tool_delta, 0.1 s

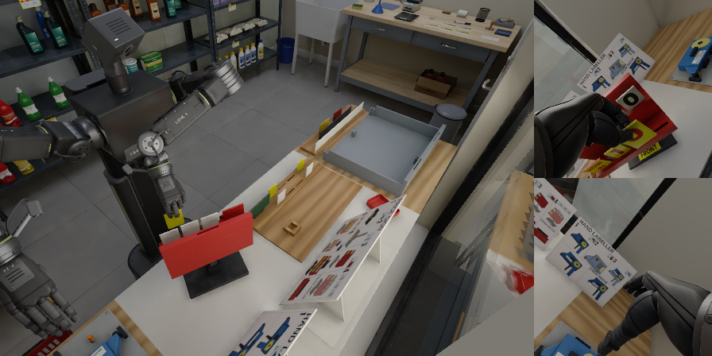R -359 534 222, 0 100 0, 78 0 -62, 81, tips 13 -10 103, 18 89 104, 3 90 105, -11 90 102, -24 88 86. L -259 683 543, 3 100 -1, -52 3 85, 0, tips 12 -33 105, 21 -45 106, 5 -46 105, -8 -36 48, -18 -35 43. Base. Camera 937, 1 70 71, 100 -2 0

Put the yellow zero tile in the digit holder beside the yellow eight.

R500500500 L529485509509503503500t501490496i498505498m500505498r500501501l500500500 B500500500
